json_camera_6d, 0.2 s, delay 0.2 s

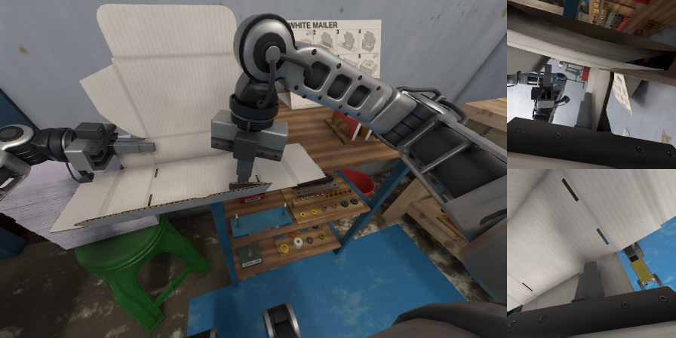R -20 20 328, -14 76 63, 98 20 -2, 0. L -237 -53 385, 95 -4 31, -26 -64 72, 3. Base. Head -15 42. Camera 1115, 0 -74 -67
{"right": {"position": [-0.020, 0.020, 0.328], "rotation": [0.146, -0.614, 0.776, 0.979, 0.203, -0.024], "gripper": 0.000}, "left": {"position": [-0.237, -0.053, 0.385], "rotation": [-0.169, 0.766, 0.620, -0.259, -0.641, 0.722], "gripper": 0.003}, "base": [0.000, 0.000, 0.000], "head": [-0.260, 0.733]}

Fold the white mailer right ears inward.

{"right": {"position": [-0.003, -0.014, 0.344], "rotation": [-0.068, -0.636, 0.769, 0.975, 0.121, 0.186], "gripper": 0.000}, "left": {"position": [-0.237, -0.053, 0.386], "rotation": [-0.169, 0.764, 0.623, -0.264, -0.644, 0.718], "gripper": 0.001}, "base": [0.000, 0.000, 0.000], "head": [-0.260, 0.733]}
